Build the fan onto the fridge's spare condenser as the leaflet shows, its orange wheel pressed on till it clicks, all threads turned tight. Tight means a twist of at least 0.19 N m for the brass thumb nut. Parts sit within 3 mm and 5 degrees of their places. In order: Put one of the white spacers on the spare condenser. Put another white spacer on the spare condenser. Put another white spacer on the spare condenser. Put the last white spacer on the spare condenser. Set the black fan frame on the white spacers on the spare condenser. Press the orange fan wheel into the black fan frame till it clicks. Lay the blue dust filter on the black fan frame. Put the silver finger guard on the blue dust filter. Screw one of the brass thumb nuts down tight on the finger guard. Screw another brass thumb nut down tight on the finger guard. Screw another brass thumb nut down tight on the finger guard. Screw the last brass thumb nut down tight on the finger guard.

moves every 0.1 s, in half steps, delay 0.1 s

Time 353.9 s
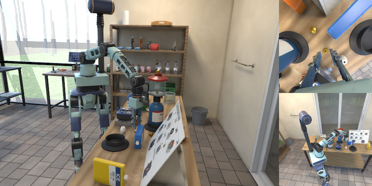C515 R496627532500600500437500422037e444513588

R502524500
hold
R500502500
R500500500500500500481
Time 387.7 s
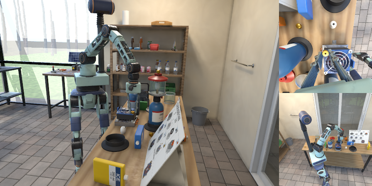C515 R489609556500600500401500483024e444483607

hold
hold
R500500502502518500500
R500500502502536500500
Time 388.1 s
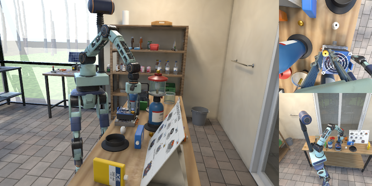C515 R489609556500600500402500482024e444483606

R500500502500544500500
R500500500500542500500
R500500500500528500500
hold
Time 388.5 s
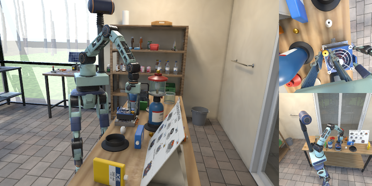C515 R489609556500600501401500511024e445483608

hold
R500500500500502500512
hold
hold
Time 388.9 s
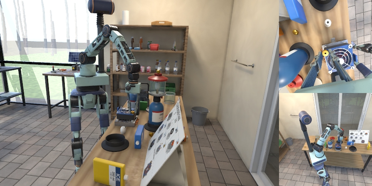C515 R490609556500600501401500513030e446483608

hold
R500498500
R498486500
R492472502500494500500
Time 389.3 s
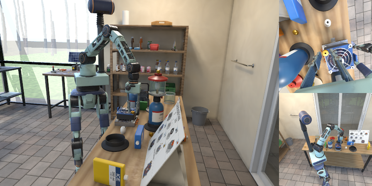C515 R490609556500600501401500514036e446483608

R468462510500476500500
R442462520500458500500
R428474536500442500500
R432490554502432500500
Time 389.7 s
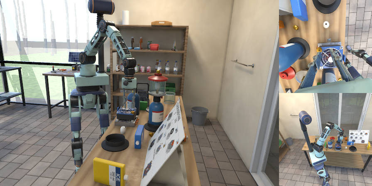C515 R481601559501600500400501491036e439475610

R448498576502426502500
R466498590500428502500
R474500602500426502500
R476500602502428502500
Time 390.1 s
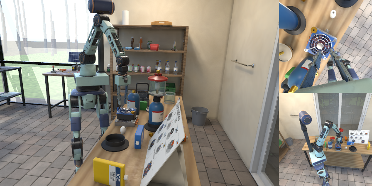C515 R470600576500600500420500440036e429465615

R478502600502428502500
R478504600502428500500
R476512604502428500500
R476520600502430502500
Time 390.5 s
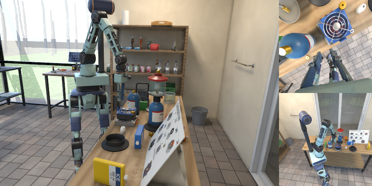C515 R465601599500600500463500407036e424458623

R478528602502428502500
R484532598502428500500
R504536594502428500500
R528538584500430500500
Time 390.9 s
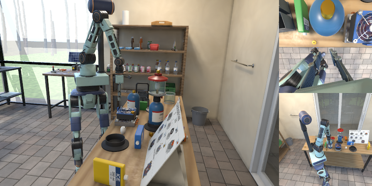C515 R461607620500600500518500402036e425457628

R546546568500438502500
R548550552502450500500
R530546528502470500500
R512536510
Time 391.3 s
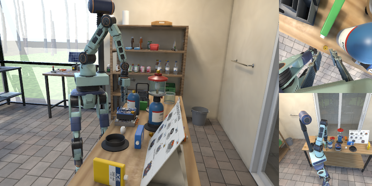C515 R470617634499600500557500418036e439463631

R504518502
R500506500
R498500500500500500500
R498500500
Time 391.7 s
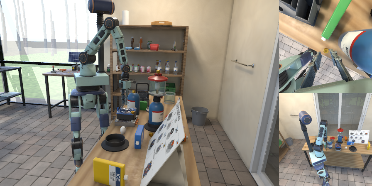C515 R470621635499600500559500419036e445467632

hold
hold
R498514498
R494530496
R494542496
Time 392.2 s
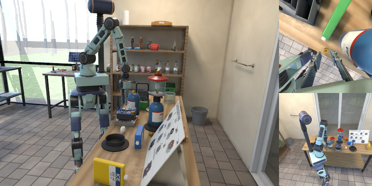C515 R470622634499600500559500419036e446468632

R496546496
R498536498
R500522500
hold
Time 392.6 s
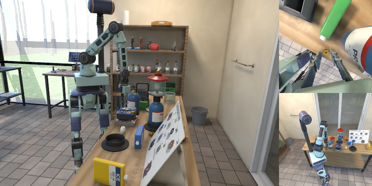C515 R469631634499600500559501419036e454475633

R500502500
hold
R500500500500500500482
hold
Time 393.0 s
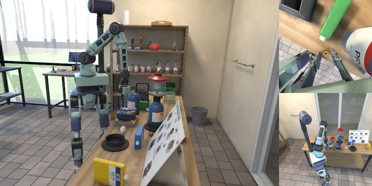C515 R469632634499600500559500419036e455476634

hold
hold
hold
hold
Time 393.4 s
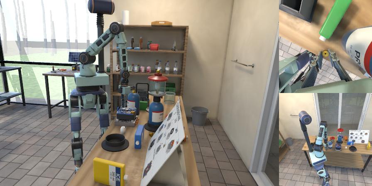C515 R469632634499600500559500419025e455476634

hold
hold
R500486500
R500470498500498500500
R500444496500496500500
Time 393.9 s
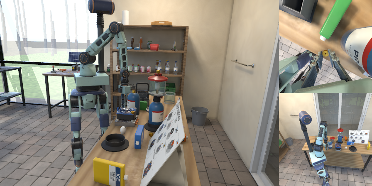C515 R469630634499600500559500419025e454475634

R498422490500492500500
R498408482500484500500
R500402476502478500500
R500398472502474500500
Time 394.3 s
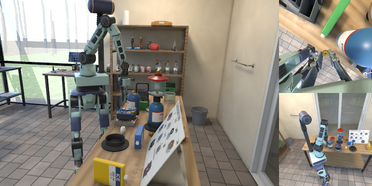C515 R469613631500600499566500425025e438463630

R498400470500472500500
R498402466500468502500
R500406460500462502500
R500424446502450502500
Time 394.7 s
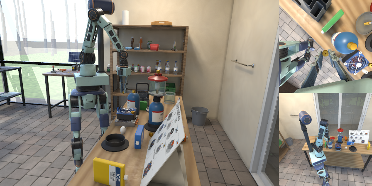C515 R469591624500600499581500442025e417453629

R498448436502440502500
R498472428500434500500
R498494428500432500500
R498510428500430500500
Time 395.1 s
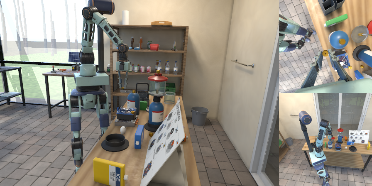C515 R468581610500600500599500484025e407451628

R498524426500430500500
R498546428500432500500
R498568432498436500500
R498578442498444498500
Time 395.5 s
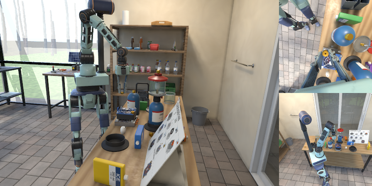C515 R468588594499600501594500535025e406457613

R498574456498456498500
R500556474498476500500
R500538492498492500500
R500518500
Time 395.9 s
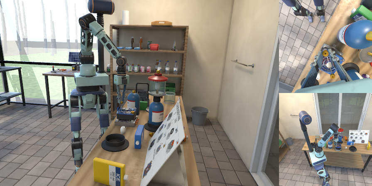C515 R468603586500600500581500558025e408468599

R500508502
hold
hold
R500500500
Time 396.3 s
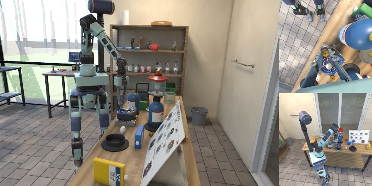C515 R468605586500600499581500558025e410469598

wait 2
R498502498
R496506496
R496508496
R498510498
R500510500
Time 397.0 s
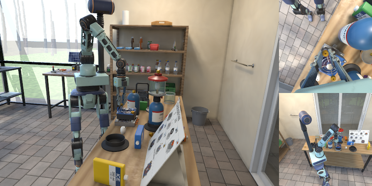C515 R467606586500600499581500558025e410470598

R500510500
R500510500
R500512500
R500508500
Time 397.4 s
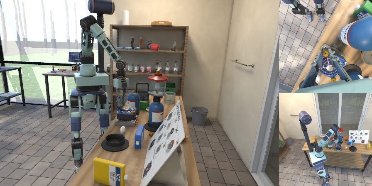C515 R467608586500600500581500558025e411471597

R500500500
hold
hold
hold
hold
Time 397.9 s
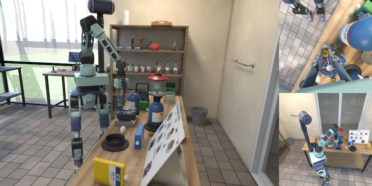C515 R467608586500600500581500558024e411471597

hold
R498500500500544500490
R498500500500588500500
R498500500500606502500
R498500500500606500500
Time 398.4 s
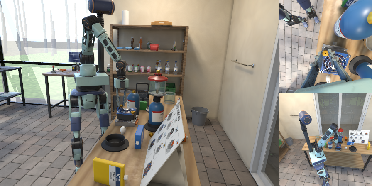C515 R467608586500600500598500519024e413470599

R498500500500604500500
R498500500500606500500
R498500500500608500500
R498500500500606500500
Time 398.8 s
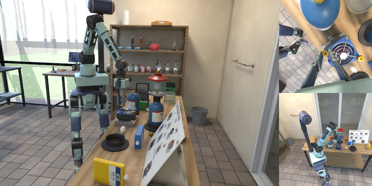C515 R467608586500600500582500443024e419467605

R498500500500606500500
R498498500500604500500
R498498500500606500500
R498498500500606502500
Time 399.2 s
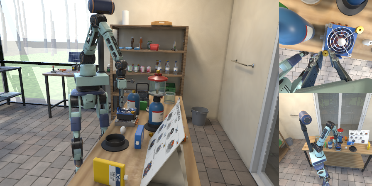C515 R467608586500600500516500401024e424465611

R500498500500608502500
R498498500500606500500
R498498500498606500500
R498498500500606500500
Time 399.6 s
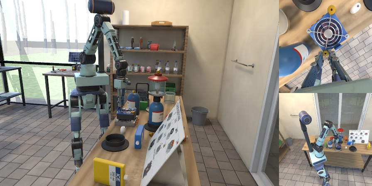C515 R467608586500600500439500421024e430465616

R498498500500606500500
R498498500500604500500
R498498500500604500500
R498498500500604502500
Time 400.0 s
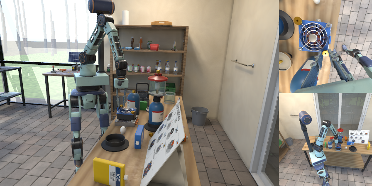C515 R467608586501600500401501489024e435465622

R498498500498606500500
R498498500498606500500
R498498500500608502500
R498498500500608500500
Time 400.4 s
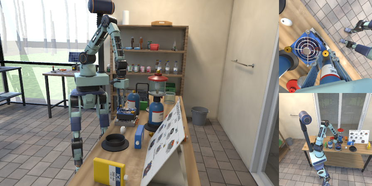C515 R467608586500600500423500564024e441466628

R498496500500608500500
R498496500500610502500e534514540
R498496500500610502500
R498496502500610502500
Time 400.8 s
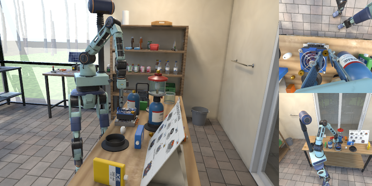C515 R467608586500600500495500600024e447468634

R498494502498608502500
R498494502500600500500
R498494502500562500500
hold
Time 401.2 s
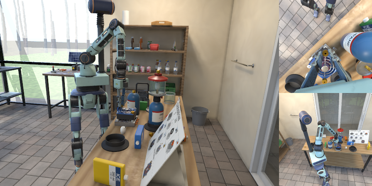C515 R467608585501600500565500576024e453472641

hold
hold
R500498500500500500500
hold
hold
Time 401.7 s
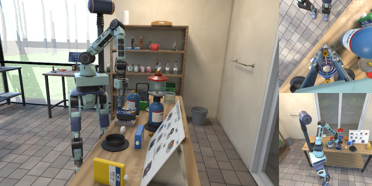C515 R467608585500600500569500573024e454472642

hold
R500500500
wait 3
R498498500500452502511
R498494502500406502500
R500494500500392500500
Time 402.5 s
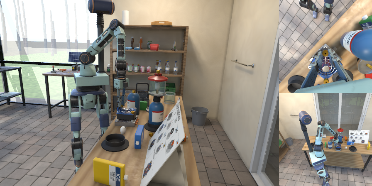C515 R467608586500600500557500582027e453472641

R500498500500390500500
R500500500500388500500
R500500500502388500500
R500500500502390500500
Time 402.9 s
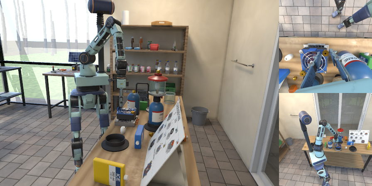C515 R467608586500600499478501598035e447468635

R500500500500392500500
R500500500500390500500
R500500500500390500500
R500500500502390500500
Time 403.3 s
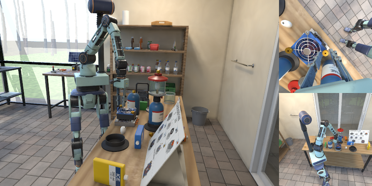C515 R467608586500600500413500549035e440465628

R500500500502390500500
R500500500500390500500
R500500500500392500500
R500500500500388500500
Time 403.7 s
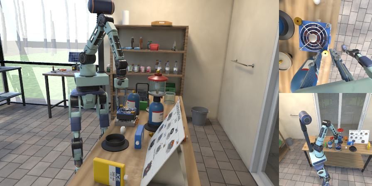C515 R467608586500600500405500469035e435464622

R500500500500390500500
R500500500500390500500
R500500500500392502500
R500500500500392502500
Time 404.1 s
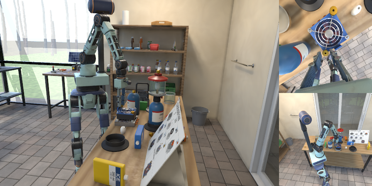C515 R467608586500600500460500408035e429464616

R500500500502392500500
R498500500502390500500
R500500500500390500500
R500500500500392500500
